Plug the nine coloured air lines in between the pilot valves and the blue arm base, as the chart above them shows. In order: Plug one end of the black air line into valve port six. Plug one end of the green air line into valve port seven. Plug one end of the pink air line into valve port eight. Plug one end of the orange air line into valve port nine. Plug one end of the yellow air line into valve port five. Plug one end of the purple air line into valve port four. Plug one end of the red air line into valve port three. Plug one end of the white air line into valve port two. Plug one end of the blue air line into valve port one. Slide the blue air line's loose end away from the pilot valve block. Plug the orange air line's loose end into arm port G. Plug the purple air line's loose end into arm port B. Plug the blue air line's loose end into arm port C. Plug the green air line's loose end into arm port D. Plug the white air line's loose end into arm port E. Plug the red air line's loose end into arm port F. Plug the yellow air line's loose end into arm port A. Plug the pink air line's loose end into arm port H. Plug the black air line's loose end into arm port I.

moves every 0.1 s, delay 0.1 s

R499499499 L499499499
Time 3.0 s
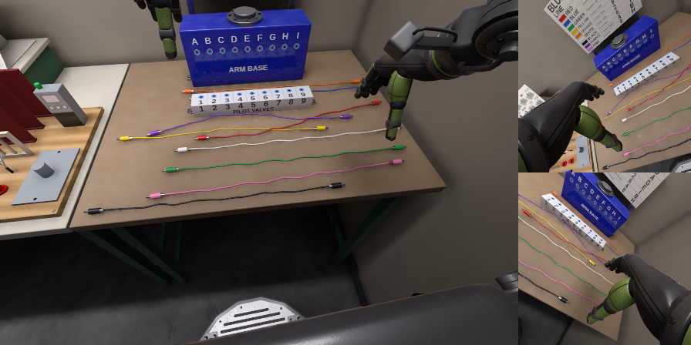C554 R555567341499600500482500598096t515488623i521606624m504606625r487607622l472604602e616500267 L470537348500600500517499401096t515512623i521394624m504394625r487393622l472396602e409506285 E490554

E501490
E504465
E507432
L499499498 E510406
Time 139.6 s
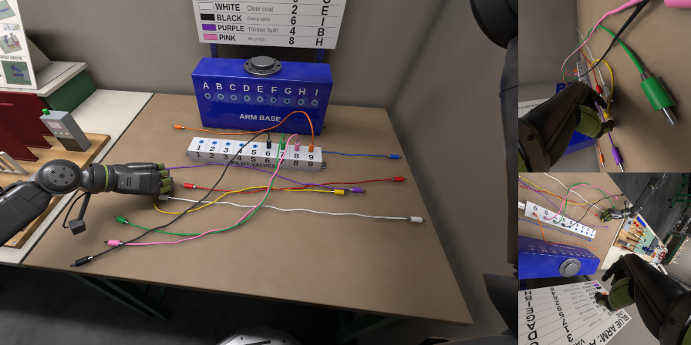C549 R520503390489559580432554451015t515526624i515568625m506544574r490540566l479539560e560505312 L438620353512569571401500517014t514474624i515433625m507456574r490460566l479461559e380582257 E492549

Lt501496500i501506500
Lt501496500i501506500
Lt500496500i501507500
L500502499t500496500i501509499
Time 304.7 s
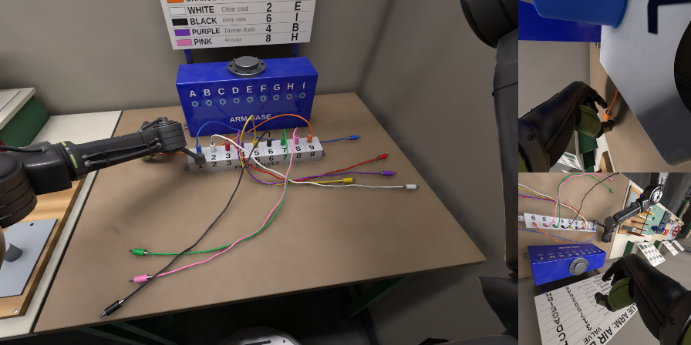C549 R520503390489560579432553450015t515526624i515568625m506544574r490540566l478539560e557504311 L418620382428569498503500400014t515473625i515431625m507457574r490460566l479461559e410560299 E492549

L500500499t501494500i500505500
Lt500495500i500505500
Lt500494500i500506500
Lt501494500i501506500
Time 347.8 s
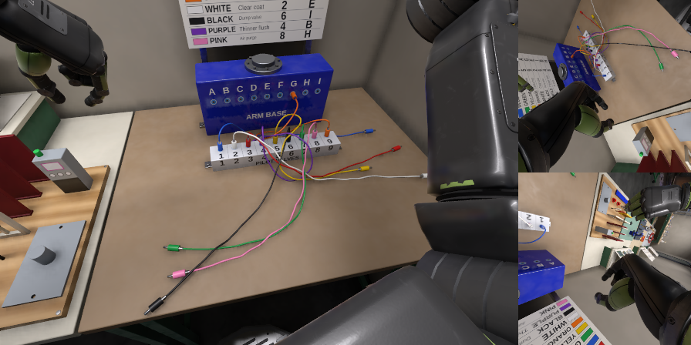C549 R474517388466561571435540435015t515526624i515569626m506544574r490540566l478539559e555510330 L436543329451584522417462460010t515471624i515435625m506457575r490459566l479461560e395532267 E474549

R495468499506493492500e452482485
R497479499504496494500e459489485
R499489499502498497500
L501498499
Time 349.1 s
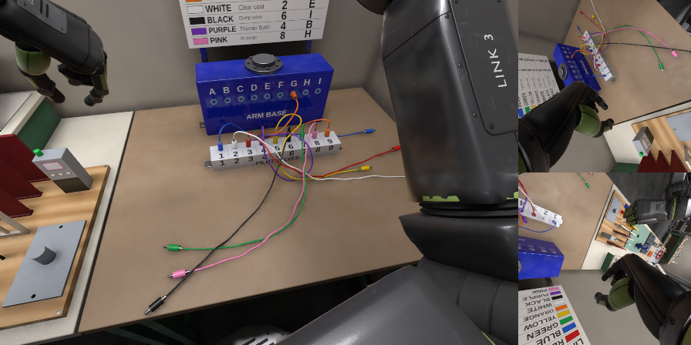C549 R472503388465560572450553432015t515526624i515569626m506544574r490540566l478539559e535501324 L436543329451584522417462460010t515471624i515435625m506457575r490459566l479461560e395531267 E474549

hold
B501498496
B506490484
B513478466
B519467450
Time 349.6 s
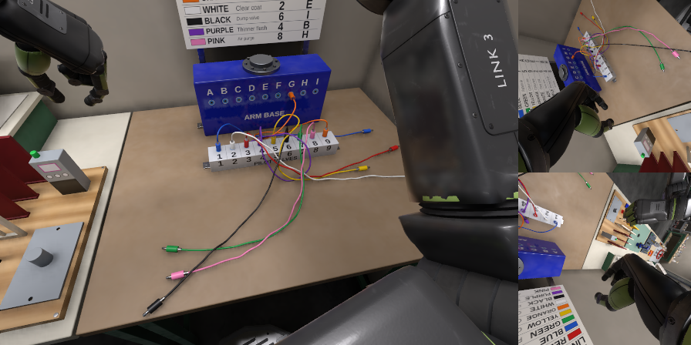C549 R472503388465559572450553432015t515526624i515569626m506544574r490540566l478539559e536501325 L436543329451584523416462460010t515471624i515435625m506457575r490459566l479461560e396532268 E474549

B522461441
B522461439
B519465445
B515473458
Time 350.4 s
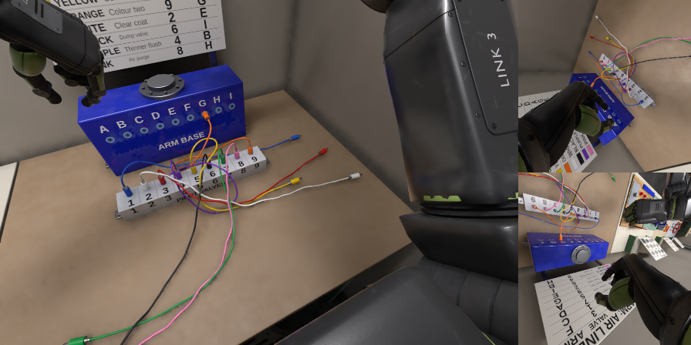C549 R471503387464560572450553431015t515526624i515569626m506544574r490540566l478539559e533501322 L435542328451584522417461460010t515471624i515435625m506457575r490459566l479461560e393531265 E474549

hold
hold
hold
hold
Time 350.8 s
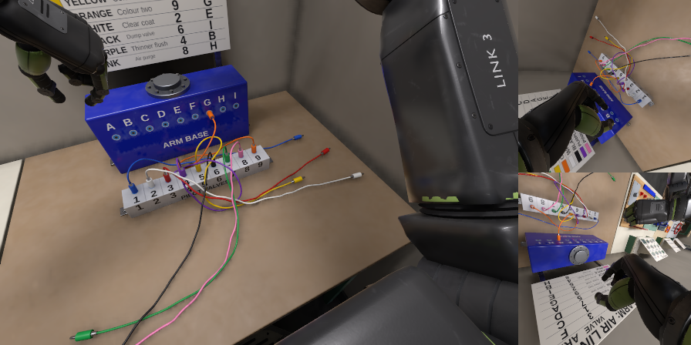C549 R472503388465560572450553432015t515526624i515569626m506544574r490540566l478539559e535501324 L436543329451585522416462460010t515471624i515435625m506457575r490459566l479461560e396531267 E474549

hold
hold
hold
E509500
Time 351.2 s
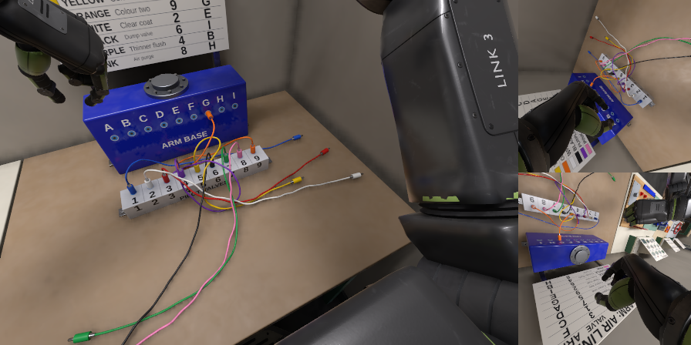C549 R472503388465560572450553432015t515526624i515569626m506544574r490540566l478539559e535501323 L436543329451585522416462460010t515471624i515435625m506457575r490459566l479461560e395531267 E474549

E532500
E559500
E576500
E570500
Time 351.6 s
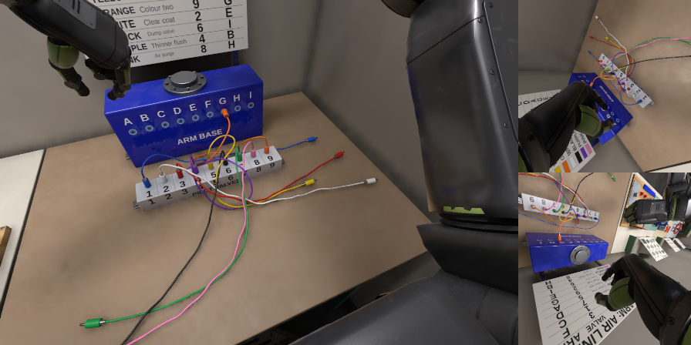C549 R488503390472560575443553437015t515526624i515569626m506544574r490540566l478539559e544501319 L447543335454585527413462469010t515471624i515435625m506457575r490459566l479461560e399531278 E480549

hold
hold
hold
hold
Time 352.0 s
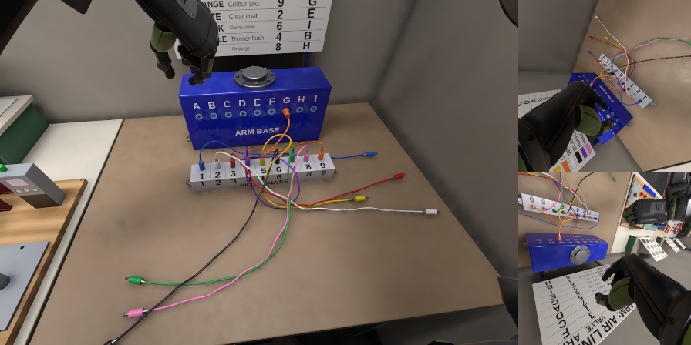C549 R525503389491560580430553452015t515526624i515569626m506544574r490540566l478539559e563501307 L472543346461585537408462491010t515471624i515435625m506457575r490459566l479461560e413531301 E494549

hold
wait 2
L502503501499498500500
L504508504497495499500
L508516510495491498500
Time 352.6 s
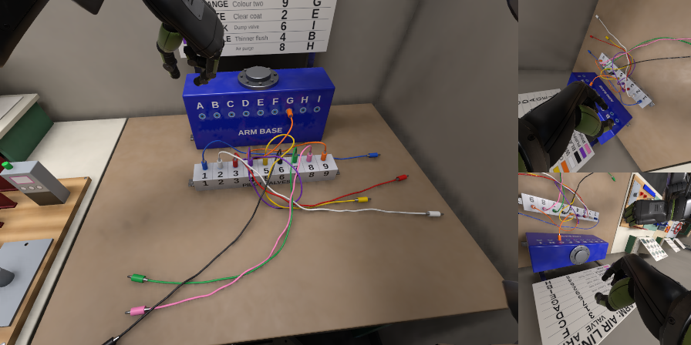C549 R526503389492560580430553453015t515526624i515569626m506544574r490540566l478539559e563501307 L473544346461585535408462490010t515471624i515435625m506457575r490459566l479461560e414532302 E494549

L512523515493488497500
L516531519492486497500
L518535522492485497500
L518537523492485497500
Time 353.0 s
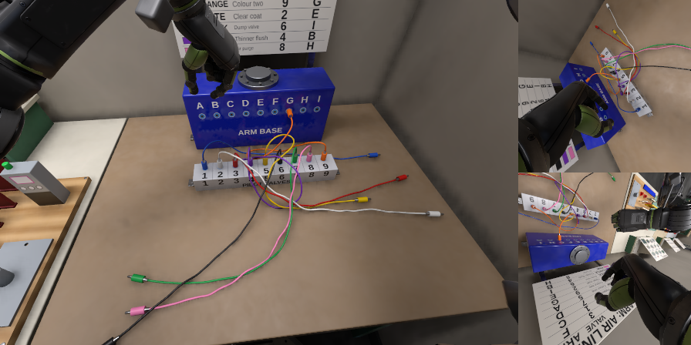C549 R526503389492560580430553453015t515526624i515569626m506544574r490540566l478539559e563501307 L479555353460590518410464477010t515471624i515435625m506457575r490459566l479461560e419536305 E494549

L518536523493485497500
L518537523493485497500
L517537522493485497500
L516538520492486497500
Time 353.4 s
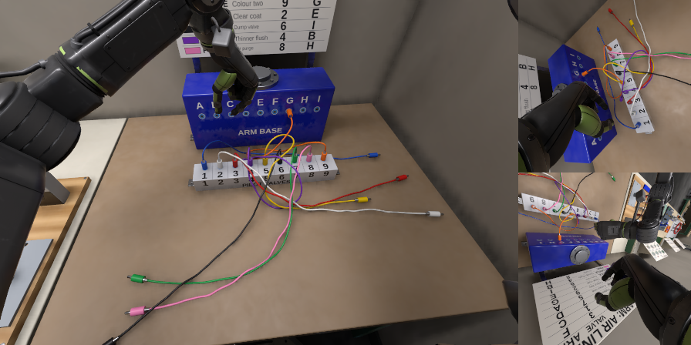C549 R526503389492560580430553453015t515526624i515569626m506544574r490540566l478539559e563501307 L487572363462592497415464462010t515471624i515435625m506457575r490459566l479461560e430542309 E494549

L513537518493486497500
L509535513495489497500
L505532507497493498500
L501527502e504511501
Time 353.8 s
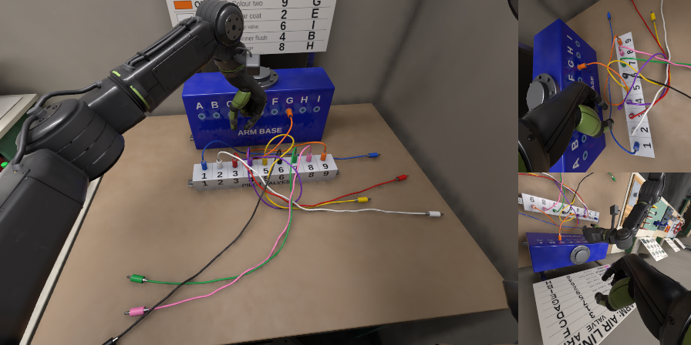C549 R526503389492560580430553453015t515526624i515569626m506544574r490540566l478539559e563501307 L492588369467593481422462451010t515471624i515435625m506457575r490459566l479461560e441549311 E494549

L500522500
L499515499
L499509498
hold
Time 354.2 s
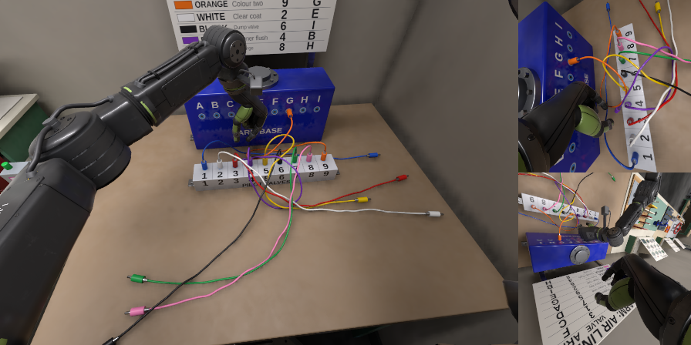C549 R526503389492560580430553453015t515526624i515569626m506544574r490540566l478539559e563501307 L493597370468593480422462450010t515471624i515435625m506457575r490459566l479461560e442553311 E494549

L499500499500499500500
hold
hold
L496502498502499495500
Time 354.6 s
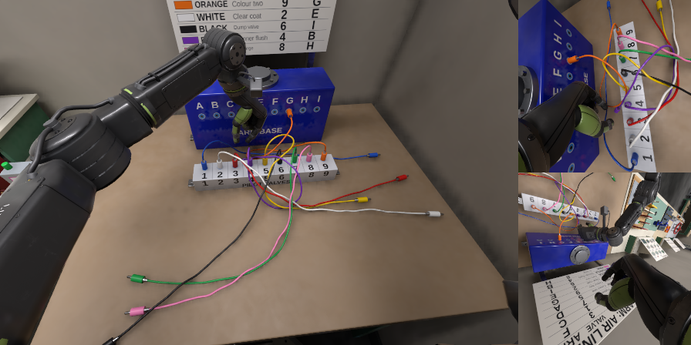C549 R526503389492560580430553453015t515526624i515569626m506544574r490540566l478539559e563501307 L492597370468593480423462449010t515471624i515435625m506457575r490459566l479461560e441554311 E494549

L493507498504498491500
L488512498505497487500
L487513498506497485500
L488514498506497486500
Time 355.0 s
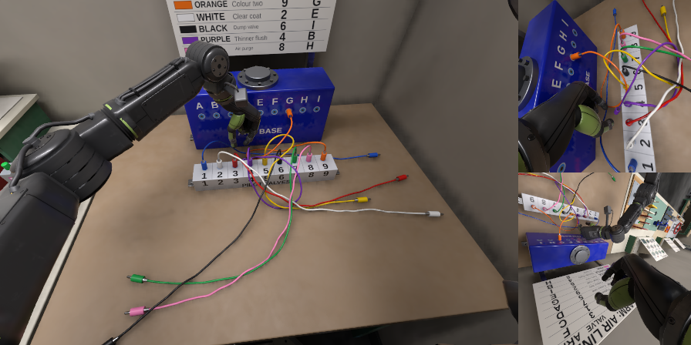C549 R526503389491560580430553453015t515526624i515569626m506544574r490540566l478539559e563501307 L490601370482597485420477445010t515471624i515435625m506457575r490459566l479461560e432560309 E494549

L491514498505497488500
L496515499503498492500
L499515499501499497500
L502513500
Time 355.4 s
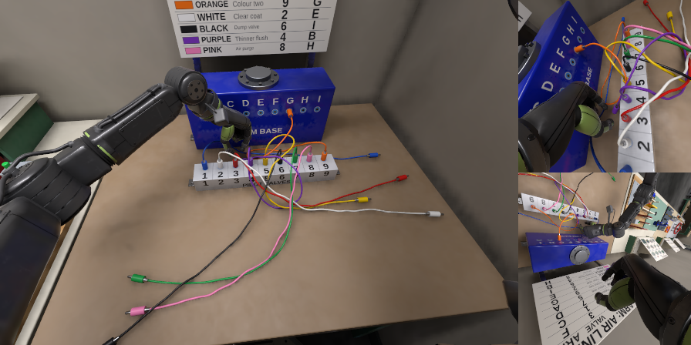C549 R526503389492560580430553453015t515526624i515569626m506544574r490540566l478539559e564501307 L488608370497600491420492441010t515471624i515435625m506457575r490459566l479461560e422569305 E494549

L502512500501499500500
L503510499500500500500
L504508499499501501500
L506505499499503502500
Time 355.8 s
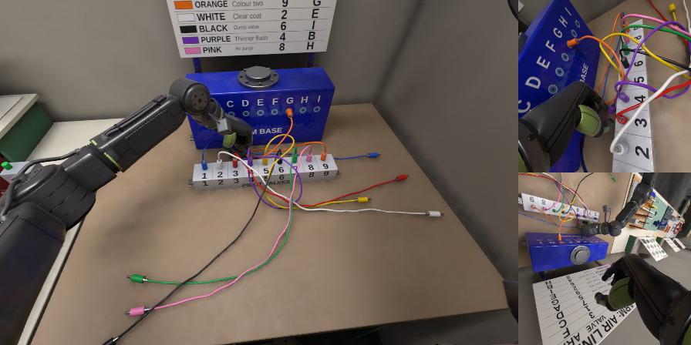C549 R526503389492560580430553453015t515526624i515569626m506544574r490540566l478539559e563501307 L488613370497599490420492441010t515471624i515435625m506457575r490459566l479461560e422572304 E494549

L507504499498504503500
L507502498496507504500
L506502497494509506500
L505502497495510506500
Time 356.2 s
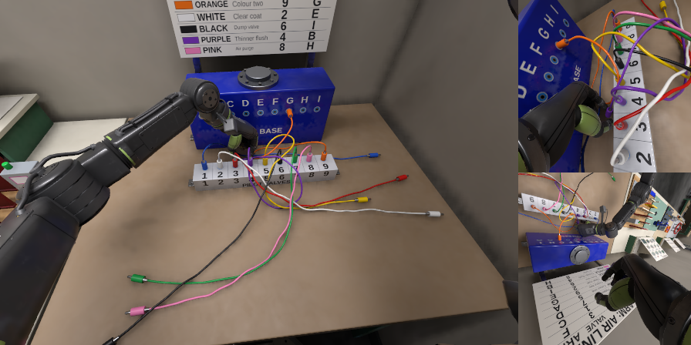C549 R526503389492560580430553453015t515526624i515569626m506544574r490540566l478539559e563501307 L491615370491599486416485448010t515471624i515435625m506457575r490459566l479461560e428571306 E494549

L504501497496508505500
L502500498497504503500
hold
L499499498
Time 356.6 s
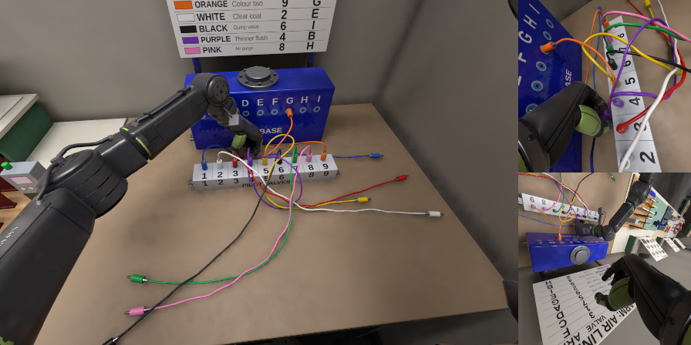C549 R526503389492560580430553453015t515526624i515569626m506544574r490540566l478539559e563501307 L492616369483597482413477457010t515471624i515435625m506457575r490459566l479461560e435568308 E494549

hold
hold
hold
hold
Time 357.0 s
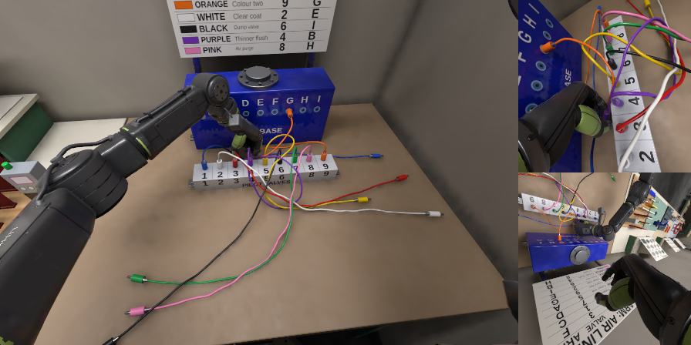C549 R526503389492560580430553453015t515526624i515569626m506544574r490540566l478539559e563501307 L492616369483597482413477457010t515471624i515435625m506457575r490459566l479461560e435568308 E494549

hold
L500499499
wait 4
L499499499t500495500i500505500
hold
